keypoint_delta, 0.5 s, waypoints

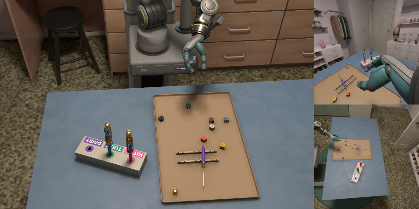R 135 783 938, 28 66 -70, -92 -3 -39, 18, tips 13 18 104, 13 61 105, 5 37 63. Base. Camera 1852, 0 71 70, 100 0 0

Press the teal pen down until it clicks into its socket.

R340547402476421436462422452t500500500i500500500m499500500
